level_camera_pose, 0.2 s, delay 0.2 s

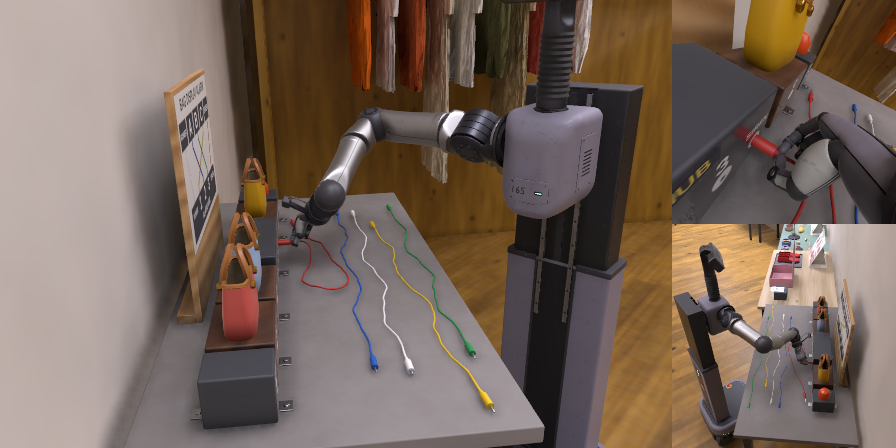R -129 529 1292, -46 89 -4, -9 0 100, 0, tips 14 31 90, 16 45 92, 6 37 53, -8 36 47. Base. Camera 562, -1 35 94, 100 4 0
R468632573454589496491500600000t500500500i500500500m500500500r500500500 B500500500

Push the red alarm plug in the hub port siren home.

R468632573454589496491500600013t500490501i498514499m500498509r500498507
